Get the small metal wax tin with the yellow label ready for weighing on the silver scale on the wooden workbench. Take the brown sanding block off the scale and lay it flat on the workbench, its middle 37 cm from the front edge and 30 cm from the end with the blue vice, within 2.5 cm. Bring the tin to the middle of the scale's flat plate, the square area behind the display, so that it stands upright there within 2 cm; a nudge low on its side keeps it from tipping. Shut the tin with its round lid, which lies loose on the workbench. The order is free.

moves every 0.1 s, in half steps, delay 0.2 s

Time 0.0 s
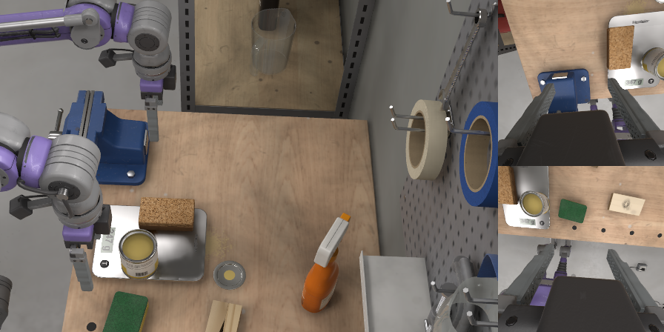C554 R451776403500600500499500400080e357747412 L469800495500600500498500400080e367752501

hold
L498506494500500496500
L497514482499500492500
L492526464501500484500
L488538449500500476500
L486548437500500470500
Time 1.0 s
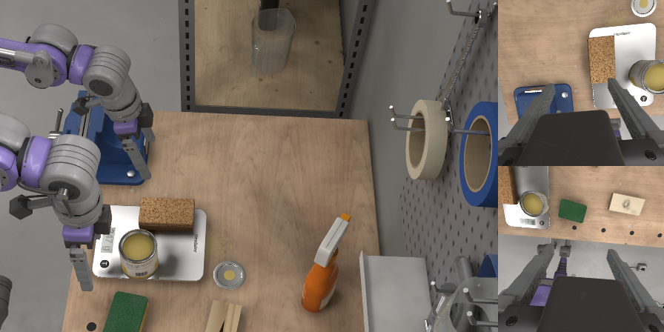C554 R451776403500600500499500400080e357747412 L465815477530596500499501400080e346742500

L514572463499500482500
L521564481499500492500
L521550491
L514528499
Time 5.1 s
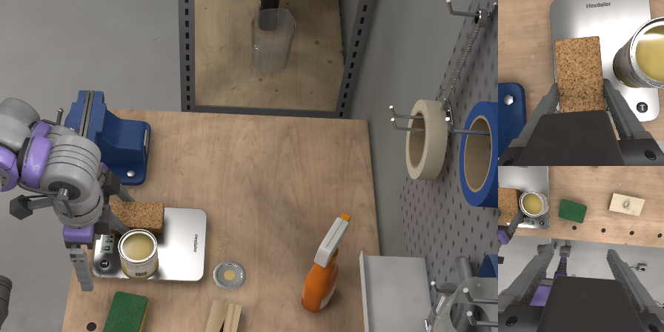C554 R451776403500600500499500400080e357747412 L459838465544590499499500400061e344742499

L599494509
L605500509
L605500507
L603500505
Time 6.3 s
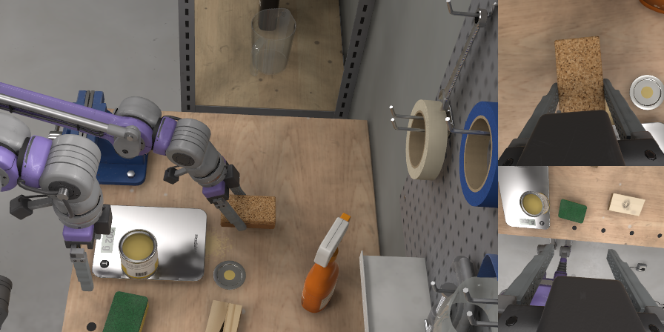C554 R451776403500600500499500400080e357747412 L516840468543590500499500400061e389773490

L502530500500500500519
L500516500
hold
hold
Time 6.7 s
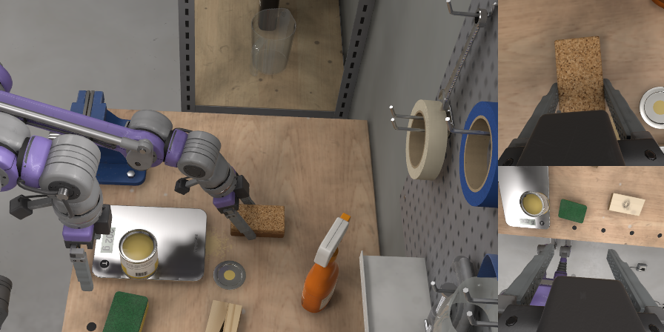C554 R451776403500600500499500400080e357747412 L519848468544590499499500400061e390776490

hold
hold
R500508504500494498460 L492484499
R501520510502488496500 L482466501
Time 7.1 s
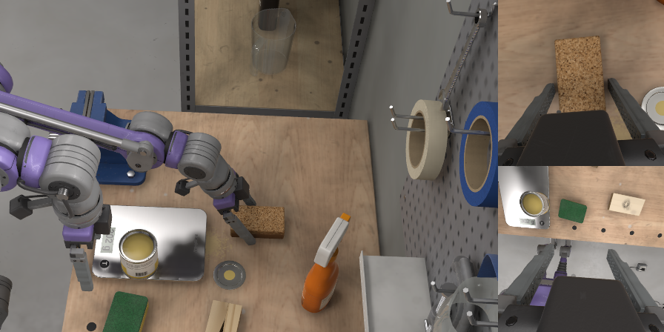C554 R451776403500600500499500400080e357747412 L519848468544590499499500400080e391776490

R499532518504480494500 L468442506
R499542522505472492500 L457426517500500502500
R500550526505468490500 L450424535500500504500
R500552528505466490500 L446432554500500506500
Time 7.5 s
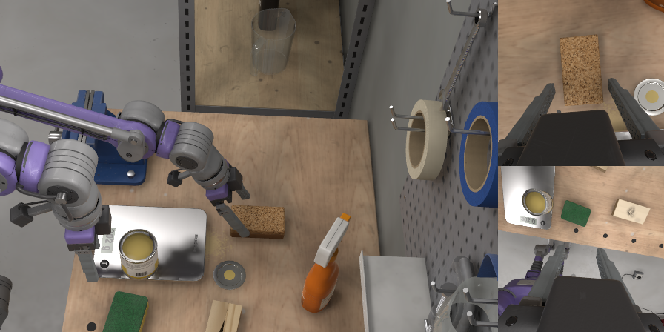C554 R452783406504600503513502401040e350744413 L512837469543590500499500400080e384767491

R502554528505464490500 L444442568501500508500
R502554528505464490500 L445452578501500510500
R502554528505466490500 L445456580499500510500
R500552528505466490500 L445456582499500510500
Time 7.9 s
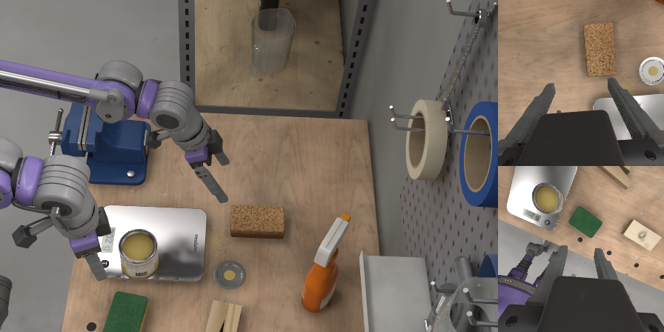C554 R452794412511599508539503408040e342742414 L501824483538592500499500400080e374757497

R500552528505466490500 L443456582501500510500
R500552528505466490500 L445456582501500510500
R500554528505466490500 L447458578501500510500
R502558530505466490500 L453462571501500510500
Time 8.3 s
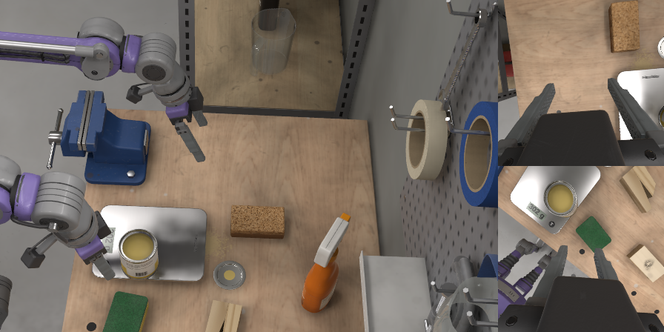C554 R452806418515598515561503421040e338741414 L489814501532595499499500400080e365751502

R504570534505466490500 L464472557501500508500
R506582534505470492500 L475480540500498506500
R510588529504480494500 L487490519
R514584525502490498500
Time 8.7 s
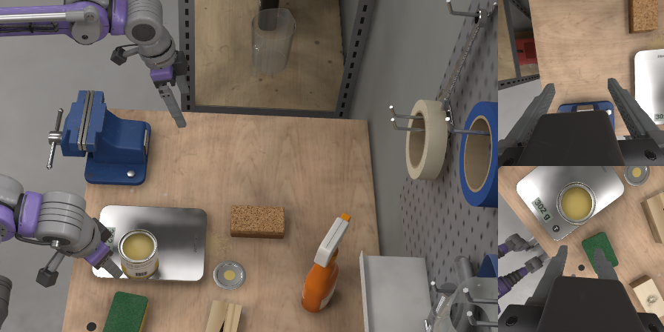C554 R453821425518596523578500438040e339741414 L480808513526596499499500400080e361748505

R511568519
R509548513
R504524506 L500500500
hold
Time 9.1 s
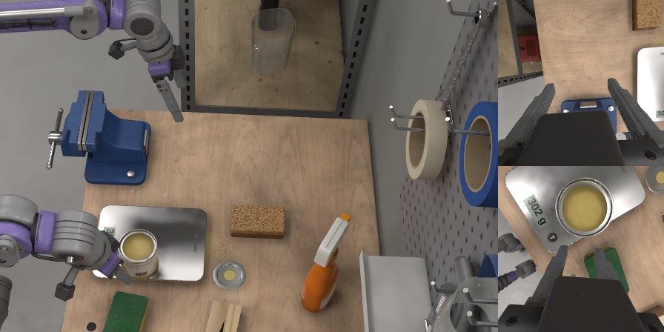C554 R455836430518595525581500442040e346742414 L480808514526597500499500400080e360748505

hold
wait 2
R500514502
R502528506
R507526514
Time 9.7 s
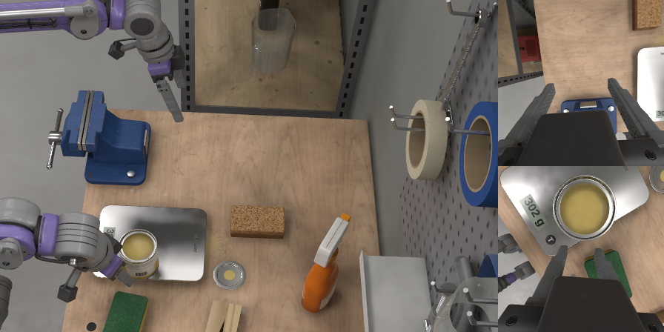C554 R455837430518595525581500441040e347743414 L480808514526597500499500400080e360748505

R513516521
R518508525
R520502525
R520500525
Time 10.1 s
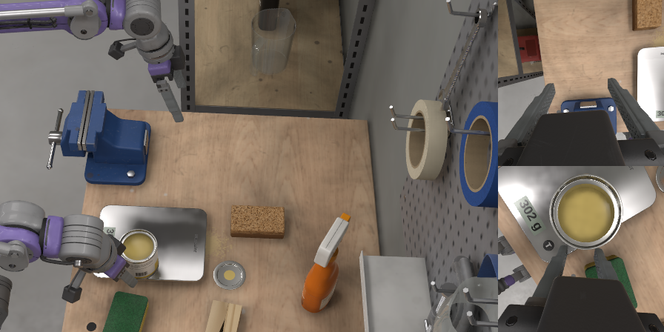C554 R457841433518595525581500441040e350744415 L480808514526597500499500400080e360748505

R520500527
R520500527
R520500527
R520500527
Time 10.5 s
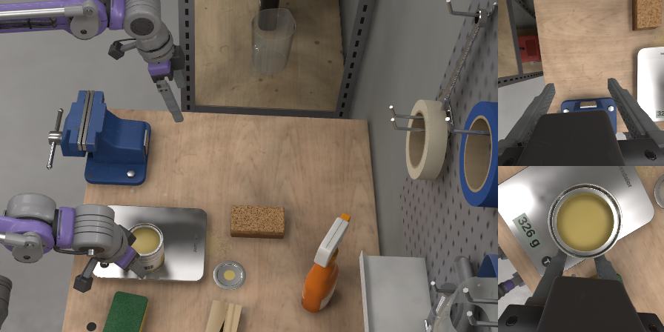C554 R461842439518595525581500441040e354746416 L480808514526597500499500400080e360748505

R520500525
R518500525
R516500523
R509500513
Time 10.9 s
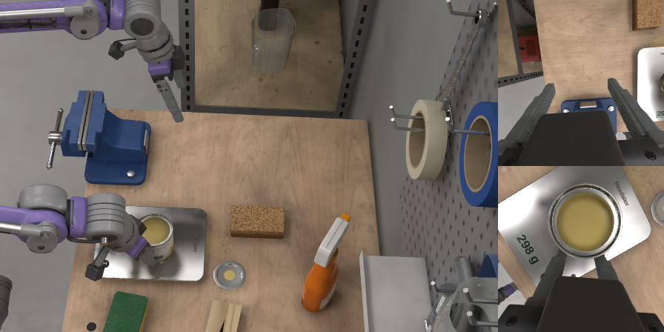C554 R465842444518595525581500441040e358747417 L480808514526597500499500400080e360748505

hold
hold
R495486492
R489466483
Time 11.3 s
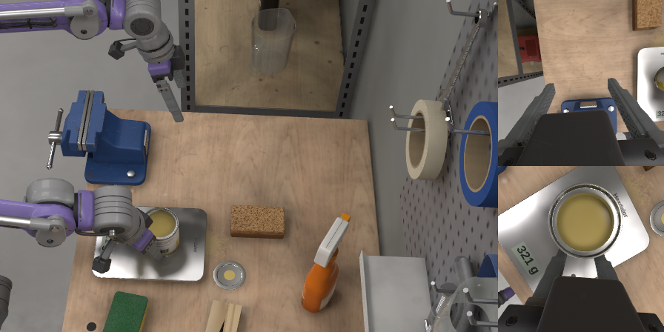C554 R467842446518595525581500441040e359748418 L480808514526597500499500400080e360748505

R484440475
R488422475500504500540
R513430479500516502500
R543450485498530502500
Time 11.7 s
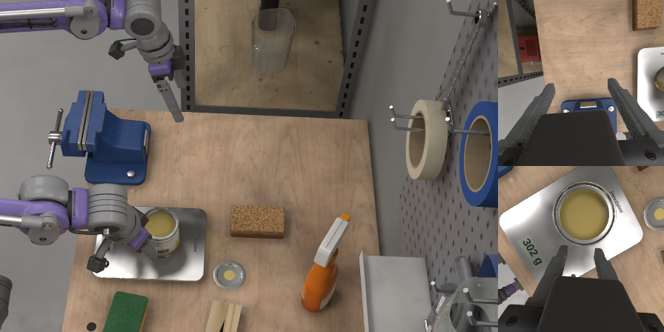C554 R465830442518595525580500441040e353745416 L480807514526597500499500400080e360748505

R562474492496536504500
R568490495496538504500
R568496497498538502500
R566496500498538502500
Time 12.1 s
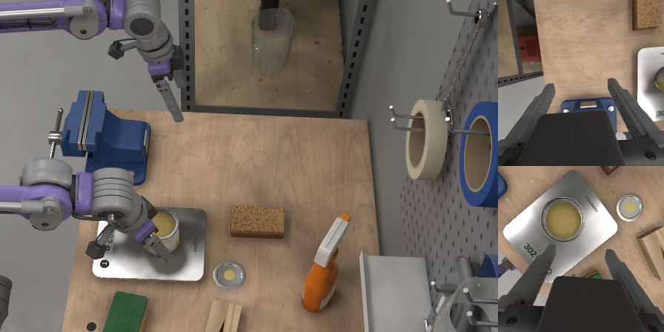C554 R474823440520596519566501425080e360749417 L480808514526597500499500400080e360748505

R566496500496538502500
R568502497496536504500
R572520495498536504500
R574542495498532502500
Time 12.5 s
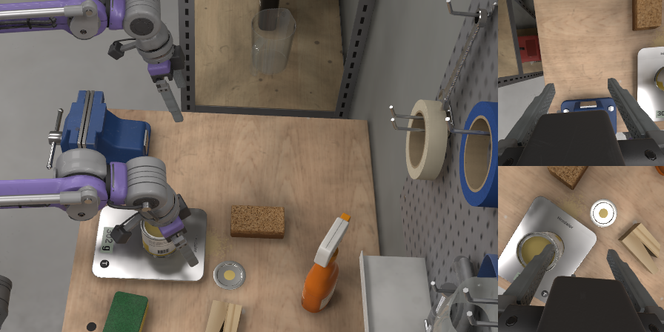C554 R488822440522597511543500410080e374758420 L480807514526597500499500400080e360748505

R562564494498520500500
R544578495
R530568494
R520548495
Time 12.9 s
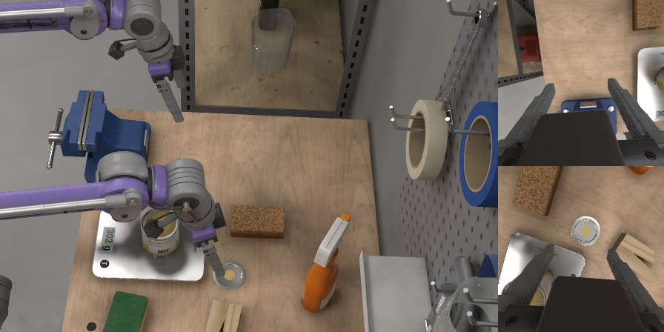C554 R502833438521598506525500403080e386771422 L480808514526597500499500400080e360748505

R510526497500502500500
hold
hold
hold
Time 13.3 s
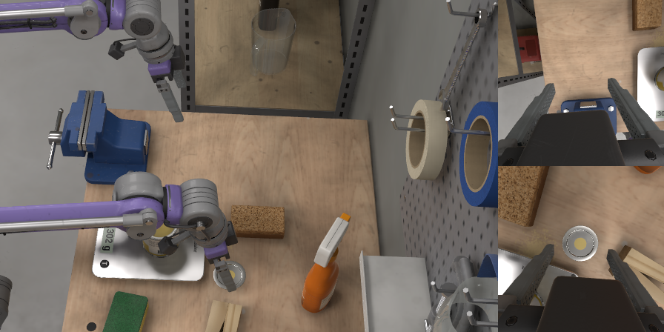C554 R506842438521598506524500403080e389774422 L480808514526597500499500400080e360748505

R500512502
R502524502
R504530502
R506530502
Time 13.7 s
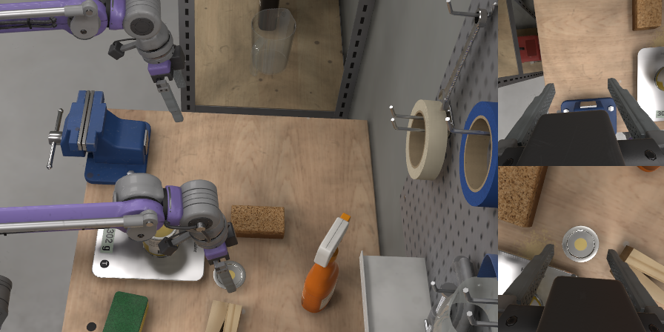C554 R506844438522597506524500403080e389775422 L480808514526597500499500400080e360748505

R506526502
R504518502
R502510502
hold
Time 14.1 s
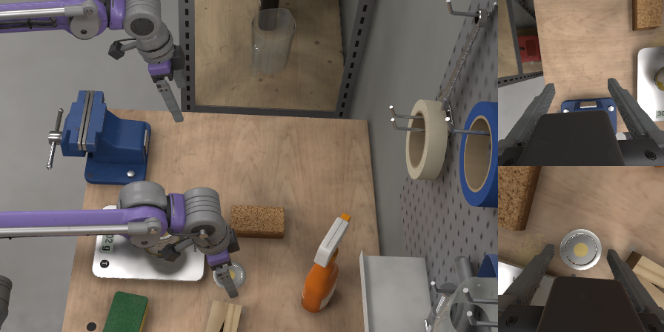C554 R507849438522597505524500403080e391777422 L480808514526597500499500400080e360748505

hold
R500504500500500500460
R500504500500500500460
R500504500500500500460
R500504500500500500460
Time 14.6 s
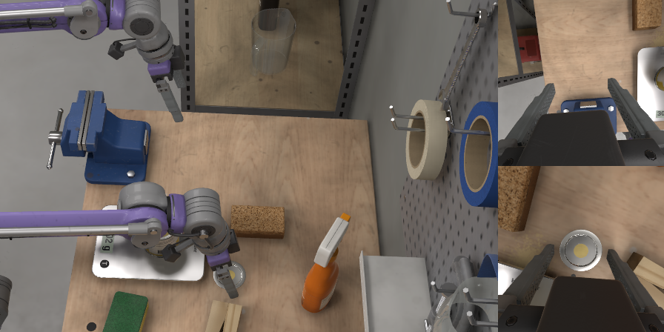C554 R507849438522597505524500403079e391776422 L480808514526597500499500400080e360748505

R502504500500500500490
R502504500500500500490
R502504500500500500490
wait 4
R500488500
R496470502
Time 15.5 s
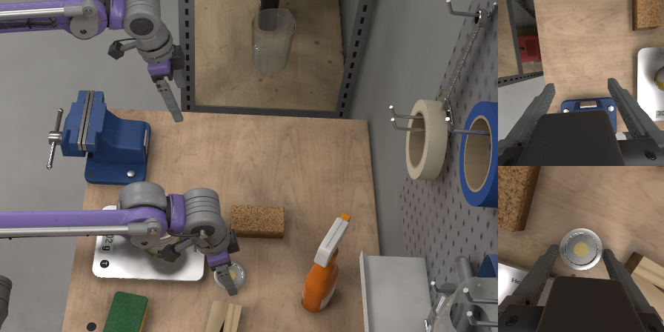C554 R507849438522597505524500403068e391776422 L480807514526597500499500400080e360748505

R481450509
R463436517
R451426521
R443424524
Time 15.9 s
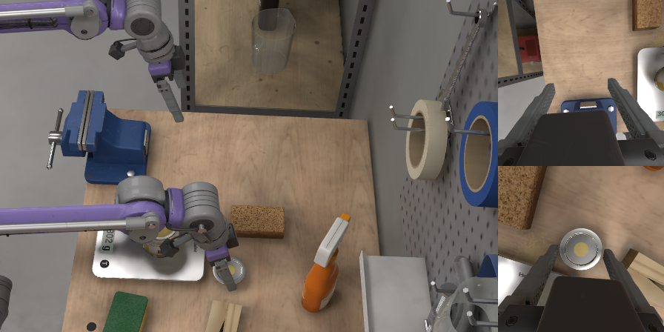C554 R503840440522597505524500403068e386771422 L480808514526597500499500400080e360748505

R438430528
R432438531
R426454531
R426472531
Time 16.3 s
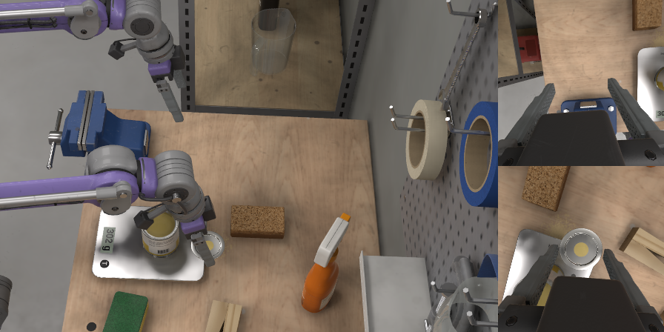C554 R492826445522597505524500403068e374758423 L480808514526597500499500400080e360748505

R442490526
R459498517
R481502509
R494500502
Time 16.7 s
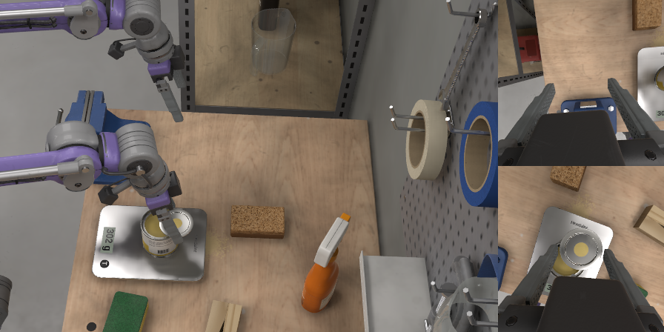C554 R477821451522597505524500403068e363751422 L480808514526597500499500400080e360748505

hold
hold
R490506505
R479510511
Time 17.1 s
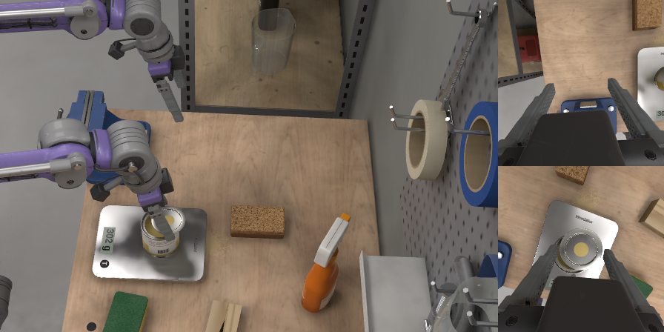C554 R476821452522597505524500403068e362750422 L480808514526597500499500400080e360748505

R477516512
R483520509
R492520505
R498516502
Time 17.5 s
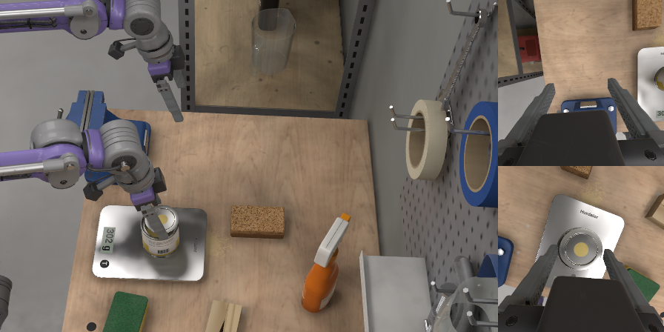C554 R472824454522597505524500403068e359749422 L480807514526597500499500400080e360748505

hold
R500502500
hold
hold
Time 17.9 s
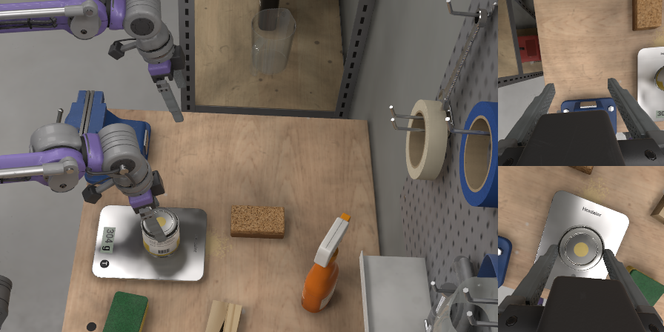C554 R472826454522597505524500403068e359749422 L480808514526597500499500400080e360748505

R500500500500500500514
hold
hold
hold
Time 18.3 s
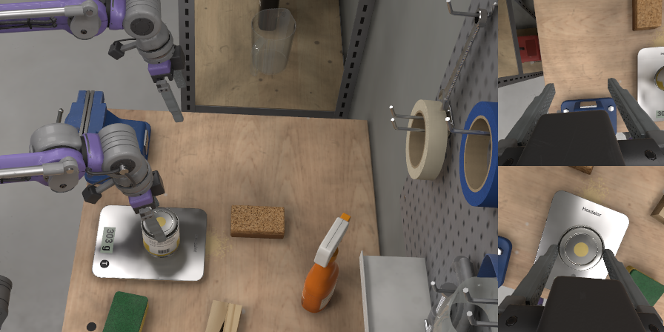C554 R472826454522597505524500403071e359749422 L480808514526597500499500400080e360748505

hold
hold
R500496500
R500488500
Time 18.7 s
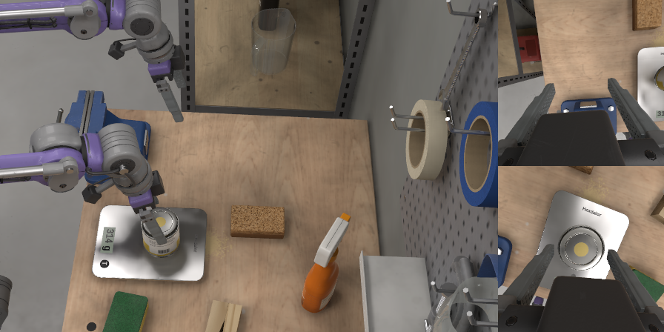C554 R472826454522597505524500403080e359749422 L480808514526597500499500400080e360748505

R500486500498500504500
R500492500499500510500
R502498500497500516500
R504500500494500524500
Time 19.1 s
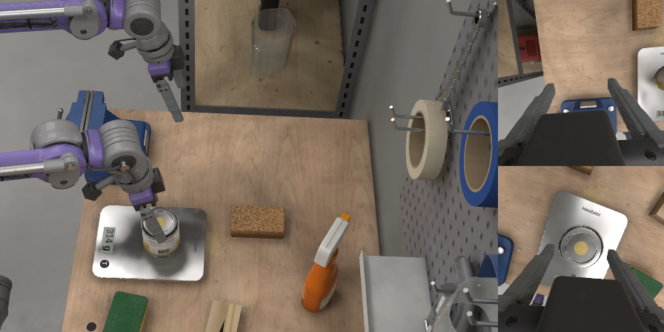C554 R472824454519598505524500403080e361749423 L480807514526597500499500400080e360748505

R504502502494498524500
R502502502495498520500
R500500500497500512500
hold
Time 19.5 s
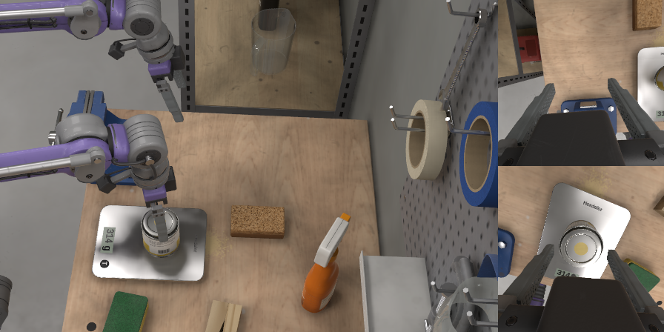C554 R473824454502600501525500403080e371756425 L480808514526597500499500400080e360748505

R500500500
hold
R500500500500500500460
R500500500
hold
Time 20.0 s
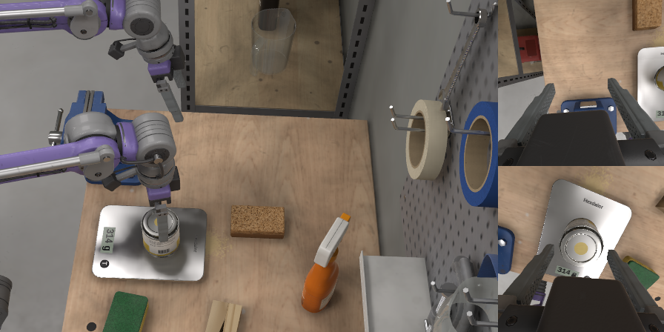C554 R473824454500600500525500403080e372757426 L480808514526597500499500400080e360748505

hold
hold
hold
R500504500
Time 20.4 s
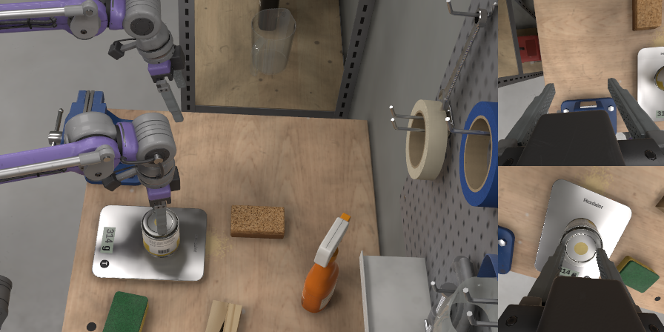C554 R473824454500600500525500403040e372757426 L480808514526597500499500400080e360748505

R500512500
R500520500
R500522500
R500518500
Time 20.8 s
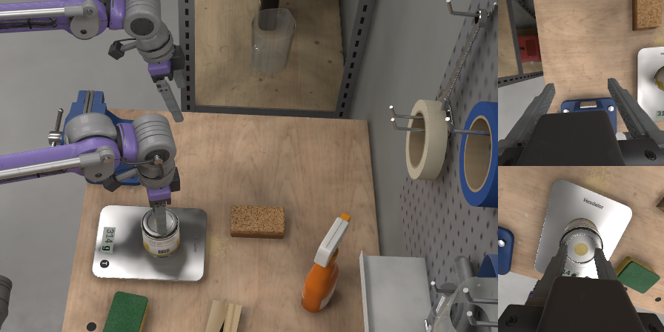C554 R472826454500600500525500403040e372757426 L480808514526597500499500400080e360748505

hold
hold
hold
R500502500
